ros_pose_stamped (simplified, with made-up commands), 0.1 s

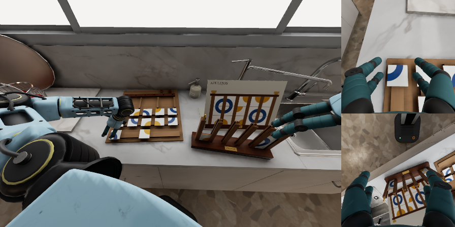R 380 -158 1307, 0 0 -100, 0 100 0, 112, tips 19 -66 131, 19 66 131, -19 66 131, -19 -66 131. L 244 506 1005, -34 51 -79, 83 55 0, 67, tips 18 41 131, 19 -42 131, -19 -41 131, -19 41 131. Base. Head 32 49. Camera 119 42 1532, 56 34 -75, 52 -85 0
right_pose: {position: {x: 0.3796, y: -0.1578, z: 1.3066}, orientation: {x: 0.000, y: -1.000, z: 0.000, w: 0.001}}
right_gripper: {position: 0.1117}
right_thumb: {thumb_x: 0.0186, thumb_y: -0.0659, thumb_z: 0.1312}
right_index: {index_x: 0.0186, index_y: 0.0657, index_z: 0.1312}
right_middle: {middle_x: -0.0186, middle_y: 0.0657, middle_z: 0.1312}
right_ring: {ring_x: -0.0186, ring_y: -0.0657, ring_z: 0.1312}
left_pose: {position: {x: 0.2435, y: 0.5060, z: 1.0053}, orientation: {x: -0.446, y: -0.834, z: -0.155, w: 0.285}}
left_gripper: {position: 0.0667}
left_thumb: {thumb_x: 0.0183, thumb_y: 0.0414, thumb_z: 0.1312}
left_index: {index_x: 0.0186, index_y: -0.0415, index_z: 0.1315}
left_middle: {middle_x: -0.0186, middle_y: -0.0412, middle_z: 0.1313}
left_ring: {ring_x: -0.0186, ring_y: 0.0408, ring_z: 0.1315}
base: {forward: 0.0000, left: 0.0000, turn_left: 0.000}
head: {pan: 0.550, tilt: 0.849}

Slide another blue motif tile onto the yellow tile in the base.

right_pose: {position: {x: 0.3797, y: -0.1578, z: 1.3066}, orientation: {x: 0.000, y: -1.000, z: 0.000, w: 0.001}}
left_pose: {position: {x: 0.2428, y: 0.5057, z: 0.9816}, orientation: {x: -0.446, y: -0.834, z: -0.155, w: 0.285}}
left_thumb: {thumb_x: 0.0183, thumb_y: 0.0415, thumb_z: 0.1312}
left_index: {index_x: 0.0186, index_y: -0.0417, index_z: 0.1315}
left_middle: {middle_x: -0.0186, middle_y: -0.0415, middle_z: 0.1313}
left_ring: {ring_x: -0.0186, ring_y: 0.0411, ring_z: 0.1315}
base: {forward: 0.0001, left: 0.0003, turn_left: 0.000}
